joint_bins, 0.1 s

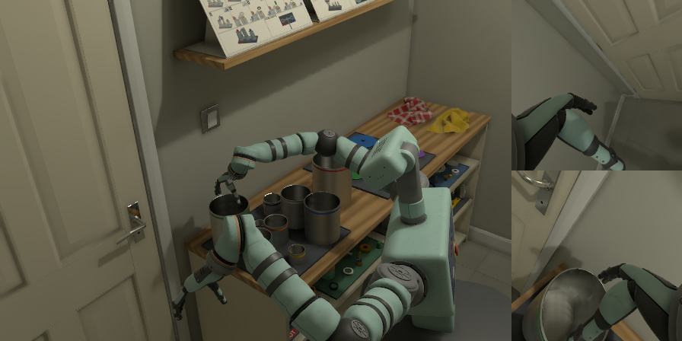R joints 111 47 -85 68 -134 95 -136, 683 -167 208, -4 2 -100, 90 -43 -5, 81, tips 13 -14 101, 18 93 102, 3 94 103. L joints 119 104 -74 100 123 -120 96, 472 466 365, 0 0 -100, -80 -61 0, 81, tips 13 10 103, 18 -89 104, 3 -90 105. Torso joints 185. Base. Camera 43 1175 1168, 32 -80 -50, -94 -33 -6

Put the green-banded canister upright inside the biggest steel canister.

126 128 128 130 127 126 131 255 128 128 128 128 128 128 128 128 128 128 128 128 128 128 128 128 255 128 128 128 128 128 128 128 128 128 128 128 128 128
